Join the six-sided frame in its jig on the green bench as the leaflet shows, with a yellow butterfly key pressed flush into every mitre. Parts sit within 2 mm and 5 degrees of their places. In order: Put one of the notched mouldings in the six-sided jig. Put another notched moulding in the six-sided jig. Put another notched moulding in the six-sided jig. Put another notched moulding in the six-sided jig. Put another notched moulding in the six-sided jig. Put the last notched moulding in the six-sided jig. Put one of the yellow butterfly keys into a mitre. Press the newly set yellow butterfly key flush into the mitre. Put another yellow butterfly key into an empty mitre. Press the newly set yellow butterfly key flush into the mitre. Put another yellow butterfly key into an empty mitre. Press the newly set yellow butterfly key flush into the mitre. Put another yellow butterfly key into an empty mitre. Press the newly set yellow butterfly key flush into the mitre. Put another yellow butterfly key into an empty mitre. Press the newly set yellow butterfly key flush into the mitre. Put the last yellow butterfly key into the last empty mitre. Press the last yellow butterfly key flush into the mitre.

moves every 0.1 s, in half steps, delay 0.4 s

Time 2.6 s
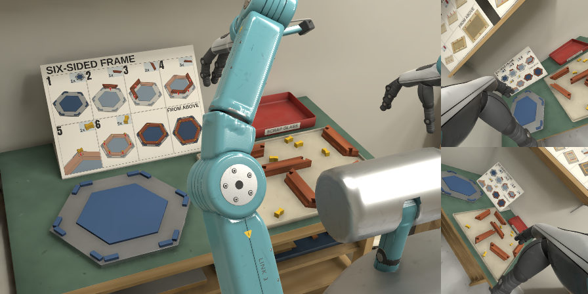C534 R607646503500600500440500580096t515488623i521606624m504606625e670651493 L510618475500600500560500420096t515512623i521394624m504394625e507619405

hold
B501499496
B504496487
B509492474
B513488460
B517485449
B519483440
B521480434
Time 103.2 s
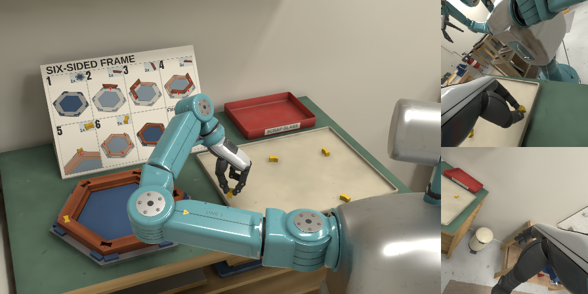C534 R690646509500600500497500600096t515488623i521606624m504606625e735651465 L513704511495600498401496514000t515463624i516445625m507455563e473678455

L430504512497468503500
L438506511497470503500
L451508510499476504500
L464508507499482504500
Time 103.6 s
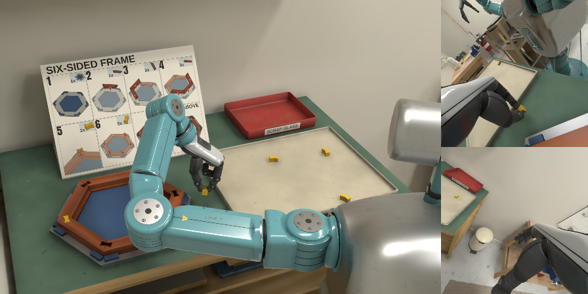C534 R690646509500600500497500600096t515488623i521606624m504606625e735651465 L497704513493600495401493489000t515463624i516445625m507455563e473678451

L477506503500488502500
L487506503
hold
hold
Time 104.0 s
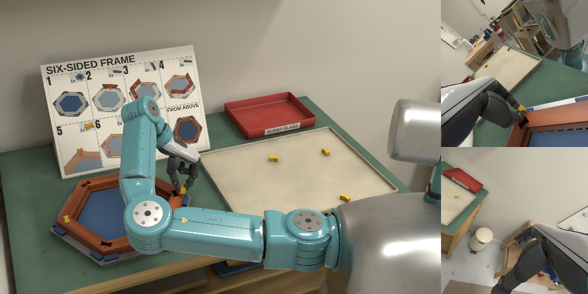C534 R690646509500600500497500600096t515488623i521606624m504606625e735651465 L484705515493599492406491468000t515463624i516445625m507455563e473679450

hold
hold
hold
hold
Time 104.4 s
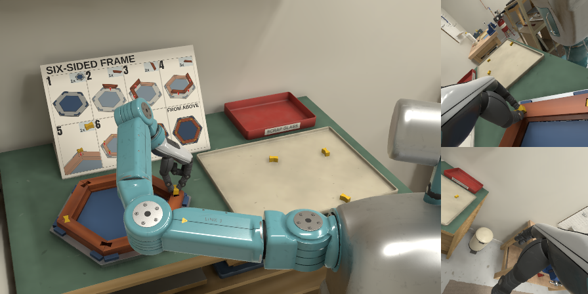C534 R690646509500600500497500600096t515488623i521606624m504606625e735651465 L480707516493599491408490463000t515463624i516445625m507455563e473679449

hold
L500504502498496498500
L498506502499492496500
L500508502t502490497
L500506502
L501504504500498500500
L501502504
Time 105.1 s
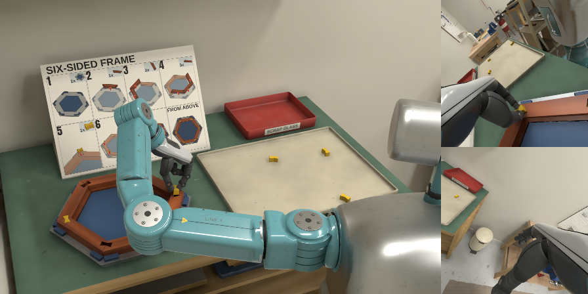C534 R690646509500600500497500600096t515488623i521606624m504606625e735651465 L480707516494599491408491461000t515463624i516445625m507455563e473679449

L500502500505500495500
L498502498512500490500
L497502495513500488500
L497502495510500492500
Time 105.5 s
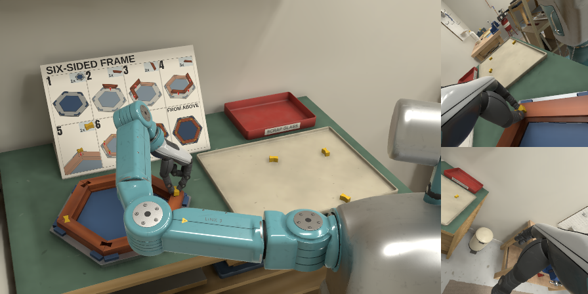C534 R690646509500600500497500600096t515488623i521606624m504606625e735651465 L480708517495599491409491459000t516463624i516445625m507455563e473679449

L497502497507500495500
hold
L500500500
hold
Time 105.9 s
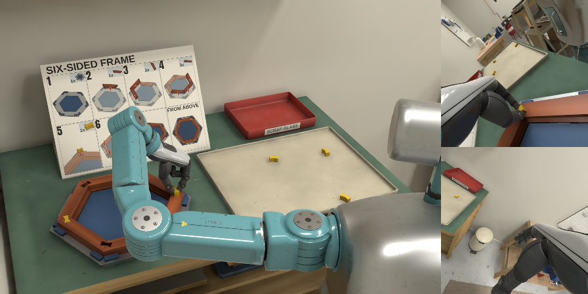C534 R690646509500600500497500600096t515488623i521606624m504606625e735651465 L480709516501600498409500459000t516463624i516445625m507455562e472679446

hold
Lt501495498i501505498
Lt500499500i500501500
Lt500501500i500499500
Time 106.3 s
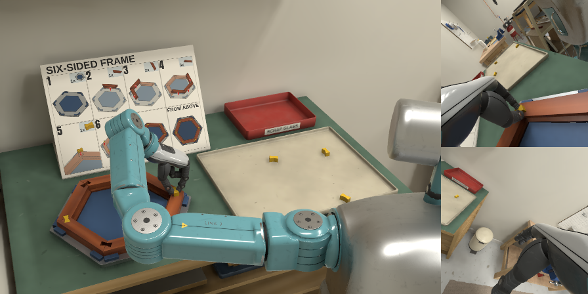C534 R690646509500600500497500600096t515488623i521606624m504606625e735651465 L480709516502600500409502459000t516463624i516445625m507455562e472679444

Lt500502500i500498500
Lt500502500i500498500
Lt500503500i499497500
Li499497500
hold
Lt500501500i500497500m500500502
